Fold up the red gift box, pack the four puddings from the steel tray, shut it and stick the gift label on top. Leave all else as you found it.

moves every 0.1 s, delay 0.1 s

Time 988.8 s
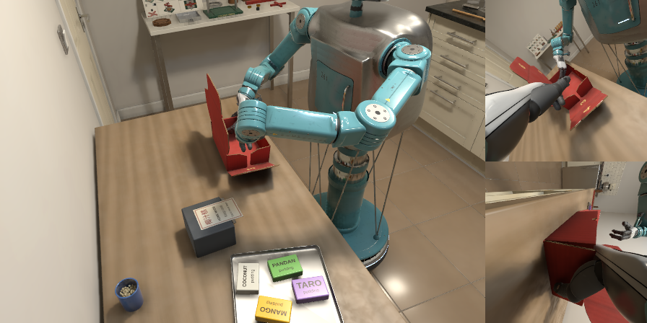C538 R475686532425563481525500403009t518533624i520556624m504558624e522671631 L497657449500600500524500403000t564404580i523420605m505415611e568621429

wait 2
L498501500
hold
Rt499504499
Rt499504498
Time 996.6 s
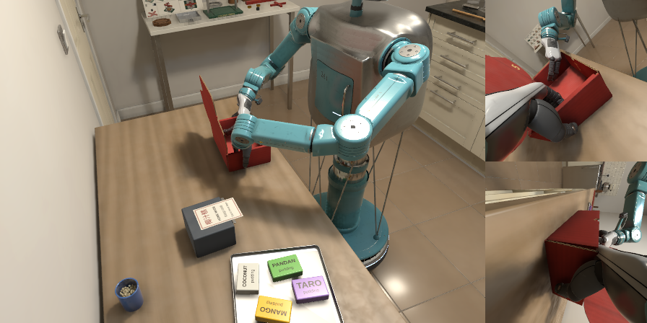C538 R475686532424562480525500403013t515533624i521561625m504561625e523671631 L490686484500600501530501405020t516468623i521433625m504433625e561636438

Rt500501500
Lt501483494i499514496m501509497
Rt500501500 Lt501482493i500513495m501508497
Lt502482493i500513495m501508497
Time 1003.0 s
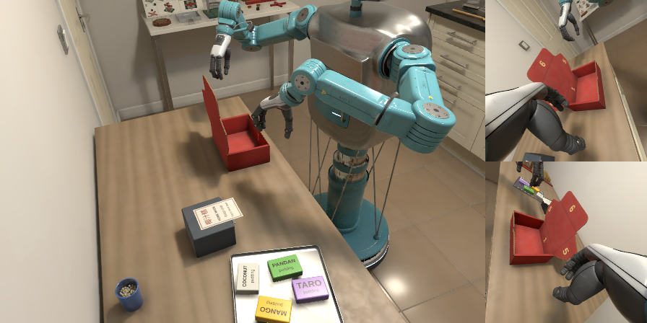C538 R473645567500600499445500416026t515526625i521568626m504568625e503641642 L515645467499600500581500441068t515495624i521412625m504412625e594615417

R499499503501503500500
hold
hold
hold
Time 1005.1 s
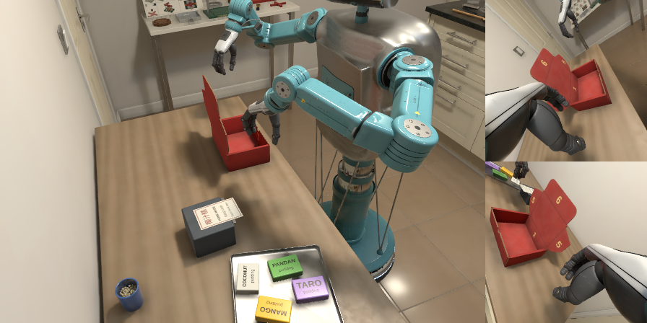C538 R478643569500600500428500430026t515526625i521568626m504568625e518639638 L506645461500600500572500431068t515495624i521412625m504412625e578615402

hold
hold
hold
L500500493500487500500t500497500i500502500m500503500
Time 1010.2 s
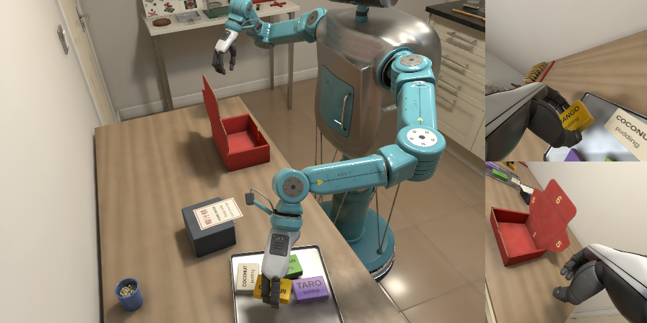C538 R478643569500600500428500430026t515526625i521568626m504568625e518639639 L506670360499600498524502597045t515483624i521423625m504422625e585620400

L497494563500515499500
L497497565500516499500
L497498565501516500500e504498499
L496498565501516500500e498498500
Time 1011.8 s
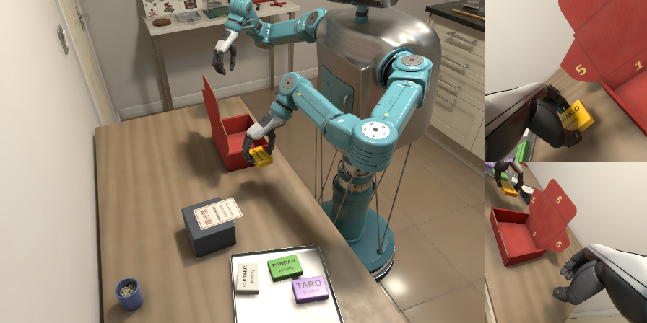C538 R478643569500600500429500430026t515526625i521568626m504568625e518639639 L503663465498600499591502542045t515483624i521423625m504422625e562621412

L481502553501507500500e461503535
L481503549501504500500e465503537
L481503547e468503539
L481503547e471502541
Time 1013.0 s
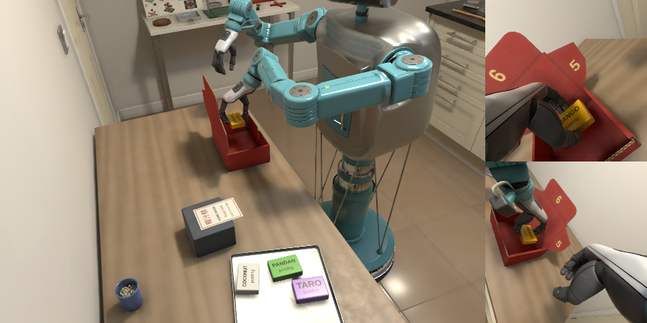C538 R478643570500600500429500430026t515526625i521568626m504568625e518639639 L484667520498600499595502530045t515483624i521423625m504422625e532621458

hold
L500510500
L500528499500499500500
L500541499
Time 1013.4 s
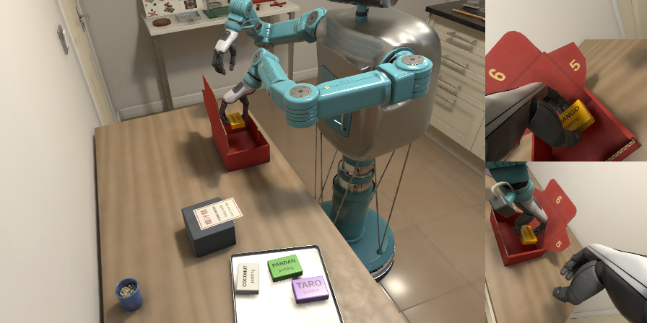C538 R478643569500600500429500430026t515526625i521568626m504568625e518639639 L484667520498600500595502530045t515483624i521423625m504422625e532622458

L500543500
L500535501
L500522500e504519502
L500511500t500495500i499503500m500501500e504514501
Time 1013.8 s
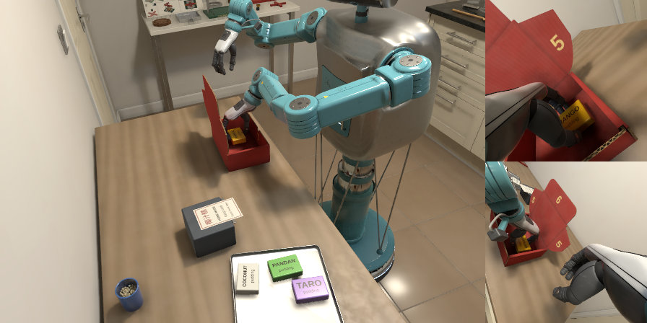C538 R478643569500600500429500430026t515526625i521568626m504568625e518639639 L484683520498600500595502531045t515483624i521423625m504422625e534632459

Lt500499500i500500501m500501500
L500501500t500501500i500499500m500499500
Lt500501500i500499500m500498500
L500500500t500502500i500498500m500497500
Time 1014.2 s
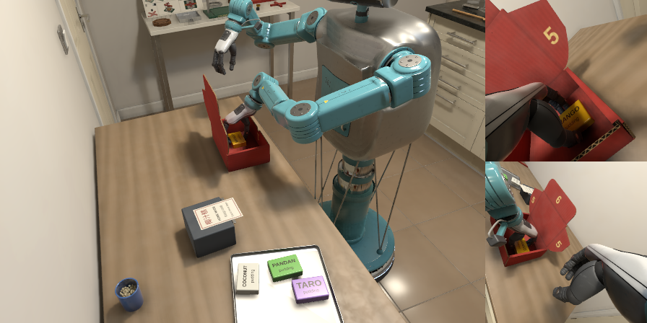C538 R478643569500600500429500430026t515526625i521568626m504568625e518639639 L484687520498600500595502531047t515484625i521422626m504422625e535635459

Lt500502500i500497500m500497500
Lt500505500i500495500m500496500
hold
L500499500t500503500i500498500
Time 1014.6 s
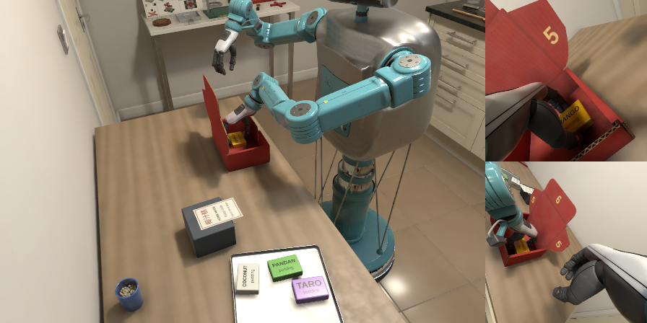C538 R478643569500600500429500430026t515526625i521568626m504568625e518639639 L484687520498600500595502531054t515487625i521419626m504418625e535635459

L501484500
L501464500t500501500i500498500m500499500
L503453496t500502500m500498500
L506453489e498475487
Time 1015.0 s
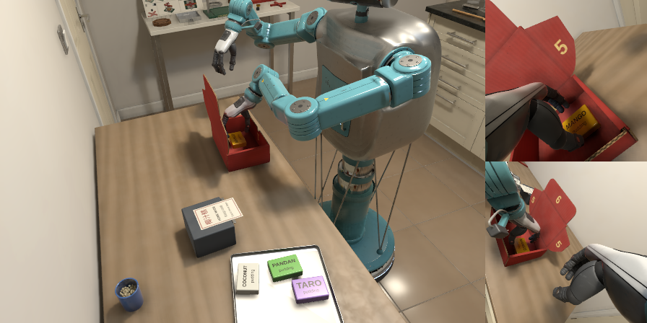C538 R478643569500600500429500430026t515526625i521568626m504568625e518639639 L485678520498600500595502531059t515490625i521416626m504416625e534632458

L513464473500501500500
L519477456
L524489444500501499500
L525495441499501499500e531497444
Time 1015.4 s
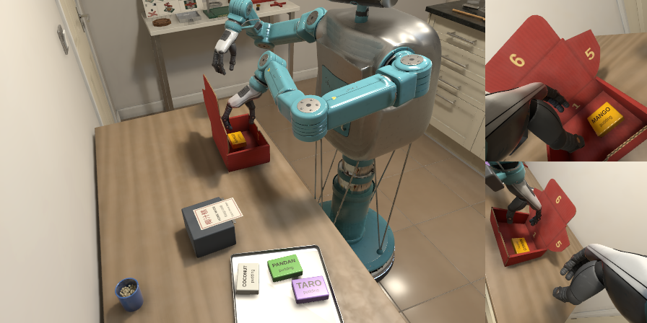C538 R478643569500600500429500430026t515526625i521568626m504568625e518639639 L490664506497600500595503530062t515492625i521415626m504415625e536625447

L525499441499502499500e537496445
L524499441e544497446
L523499440500502499500e551498449
L521499439500504499500e557496454
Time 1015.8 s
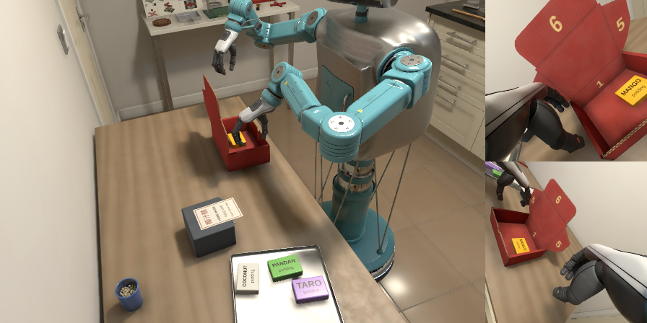C538 R478643569500600500429500430026t515526625i521568626m504568625e518639639 L498663484498600500596502528062t515492625i521415626m504415625e550624423

L519500439500505499500e562495459
L515500438500506500500e564493467
L510502437500506500500
L504504436500506499500
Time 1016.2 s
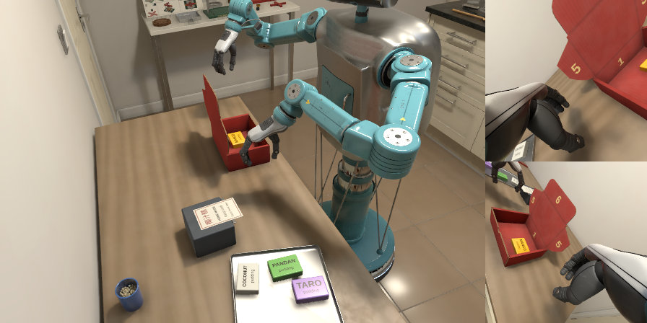C538 R478643569500600500429500430026t515526625i521568626m504568625e518639639 L505663455498600500598502520062t515492625i521415626m504415625e574622405

L498506436500506499500
L493506437500506500500
L491507437499505500500
L491507437499505500500
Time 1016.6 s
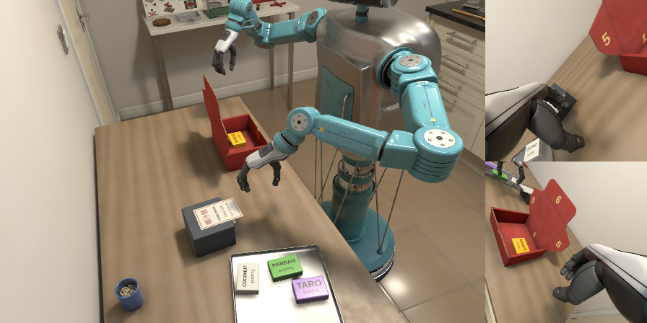C538 R478643569500600500429500430026t515526625i521568626m504568625e518639639 L503666429499600501599501511062t515492625i521415626m504415625e592620399

L491507437500506500500
L491507437500506500500
L491507437499506500500e490500501
L491507437499506500500e482501502
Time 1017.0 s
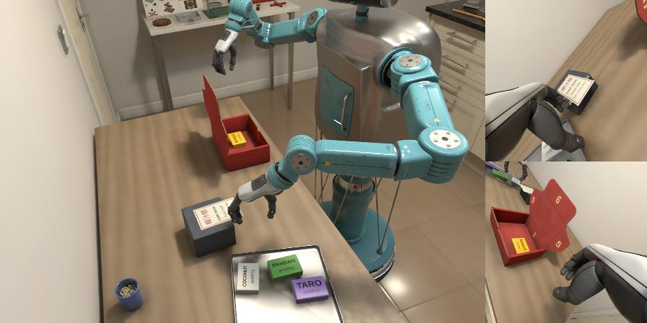C538 R478643569500600500429500430026t515526625i521568626m504568625e518639639 L497669403500600501600500504062t515492625i521415626m504415625e594621398

L491507439499506500500e475503504
L491507442499505500500
L493505456499504500500
L497503478
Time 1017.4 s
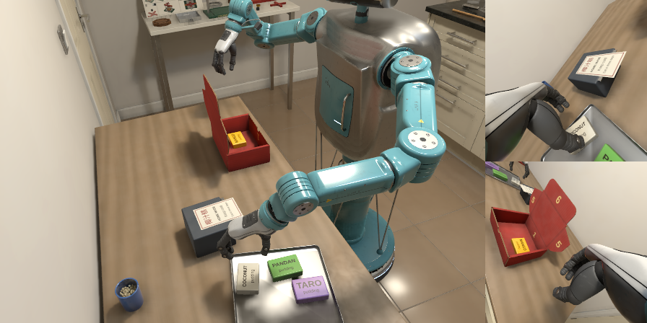C538 R478643569500600500429500430026t515526625i521568626m504568625e518639639 L493671381500600501600500496062t515492625i521415626m504415625e584622401

hold
hold
hold
L501513499499498501500
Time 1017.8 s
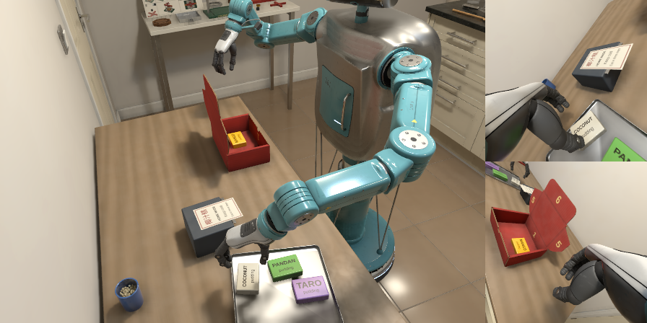C538 R478643569500600500429500430026t515526625i521568626m504568625e518639639 L492672376500600501600500494062t515492625i521415626m504415625e580622402

L502525499499496501500
L502529499
L501526499t500497500i500502500m500503500
L500521500t500495500i500504500m500505500
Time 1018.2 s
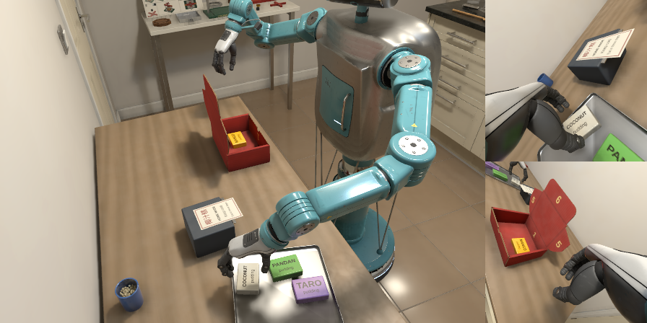C538 R478643569500600500429500430026t515526625i521568626m504568625e518639639 L492681375499600500600501498062t515492625i521415626m504415625e581626402

L500516500i500504500
L500510500t500496500i500505500m500505500
L501506500t500496500i500505500m500505500
L500502500t500496500i500505500m500505500
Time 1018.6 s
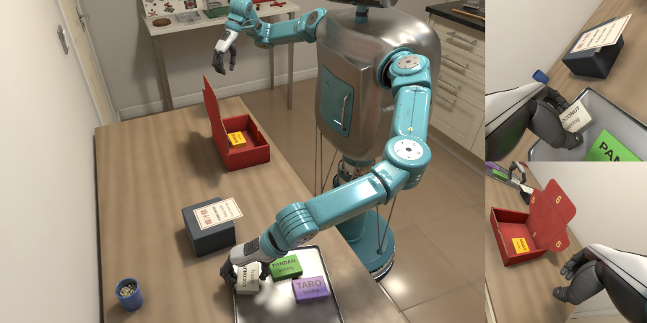C538 R478643569500600500429500430026t515526625i521568626m504568625e518639639 L493687375499600500600501498052t515487625i521420626m504420625e580629403

Lt500501500i500505500m500499500
Lt500499500i500502500m501500500
Lt500494499i500503499m500501499
Lt501489499i500505499m500504500
Lt501488499i500506499
Li500507499m500504500
Lt500489499i500508499m500505499
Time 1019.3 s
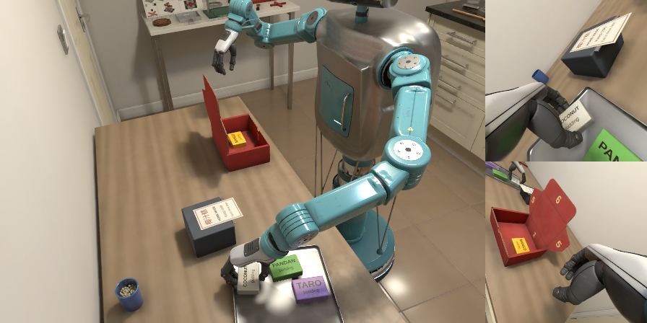C538 R478643569500600500429500430026t515526625i521568626m504568625e518639639 L493687375499600500600501498047t515485624i521423625m504422625e580629403

hold
L500489500
L500470500
L501456505500499500500
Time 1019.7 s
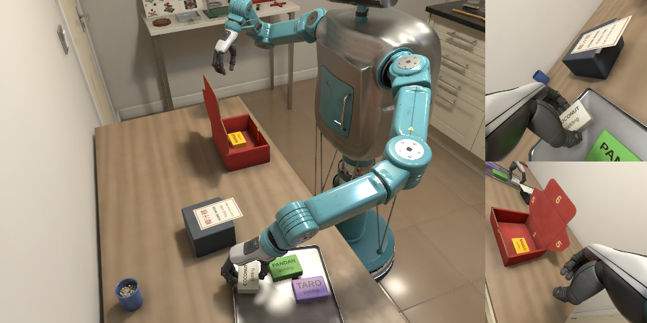C538 R478643569500600500429500430026t515526625i521568626m504568625e518639639 L492684375499600500600501498045t515484625i521424625m504424625e581629403

L502454515500498500500e516478493
L504464530500497500500
L507478546500496500500
L509489558500495500500
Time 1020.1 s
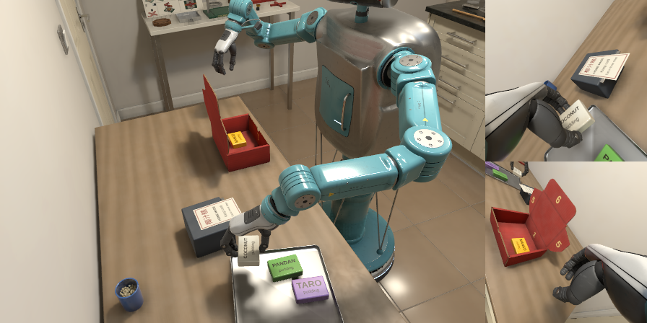C538 R478643569500600500429500430026t515526625i521568626m504568625e518639639 L494668384499600499600501501045t515484625i521425625m504424625e587621400

L509494562500494500500
L508496563501494500500
L508497563501494500500
L509497563501494500500
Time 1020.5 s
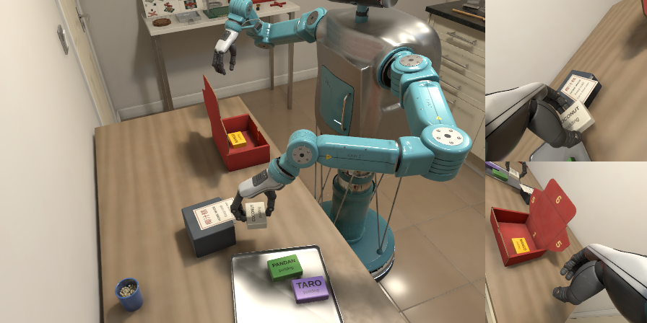C538 R478643569500600500429500430026t515526625i521568626m504568625e518639639 L499665409498600498600502510045t515484625i521425625m504424625e595619398

L509497563501494500500e490499501
L509497563501494500500e482499502
L508496563501494500500
L504497563501494500500
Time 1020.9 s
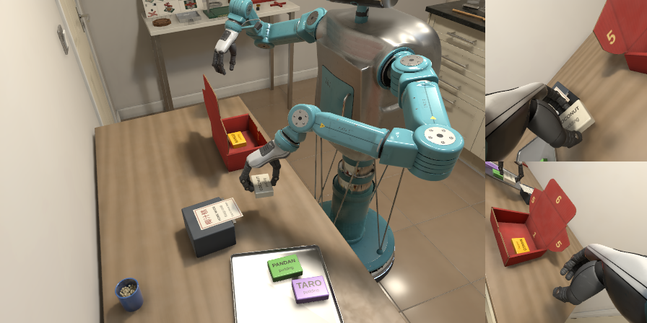C538 R478643569500600500429500430026t515526625i521568626m504568625e518639639 L504664434498600498598502518045t515484625i521425625m504424625e592619399

L499497562501494500500
L493499562501495499500
L487500561501495499500e438504529
L483501559500495500500e439502535
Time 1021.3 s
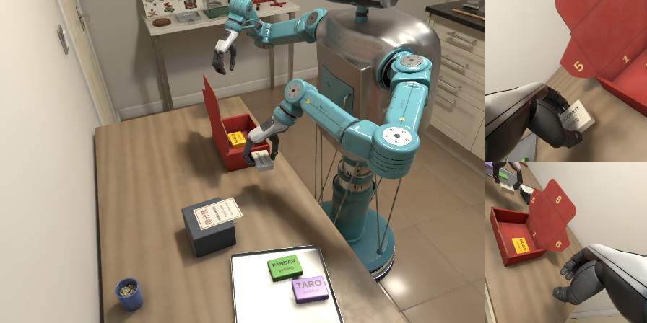C538 R478643569500600500428500430026t515526625i521568626m504568625e517639639 L504663460499600499596502526045t515484625i521425625m504424625e573622405

L482501557500496500500e444503539
L481503553e452505540
L480505548500499500500e460505540
L480506545e466504540
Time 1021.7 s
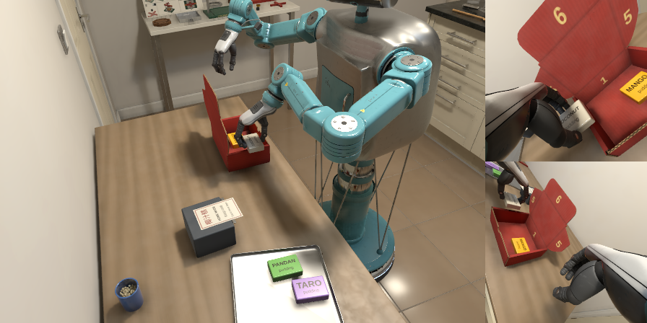C538 R478643569500600500429500430026t515526625i521568626m504568625e518639639 L498664484499600499595501531045t515484625i521425625m504424625e551623422

L480507544e471504540
L484505535e479502532
L492503518
hold
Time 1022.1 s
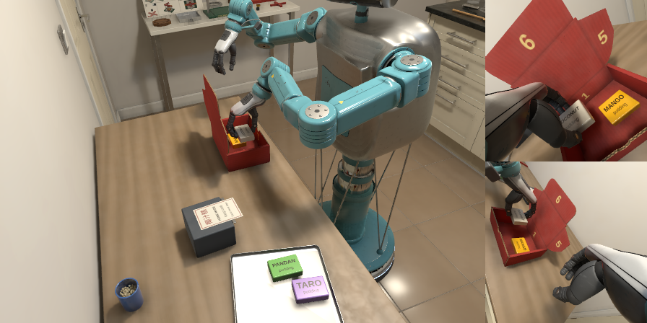C538 R478643570500600500428500430026t515526625i521568626m504568625e518639639 L492667499499600498595501532045t515484625i521425625m504424625e539625438

hold
hold
L500518500
L500536499
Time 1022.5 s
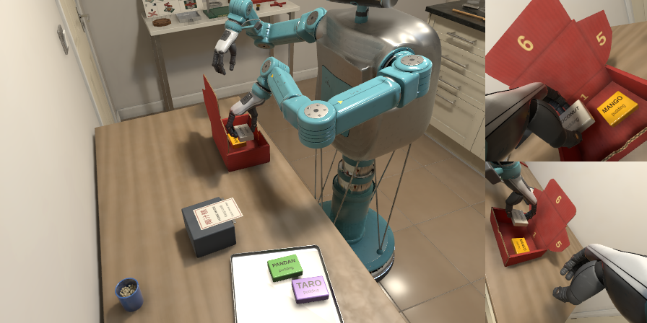C538 R478643569500600500429500430026t515526625i521568626m504568625e518639639 L491667500499600498595502531045t515484625i521425625m504424625e539625439

L501545499
L501540500
L501529500e504513501
L500516500t501492499i499505499m500503499e502505500
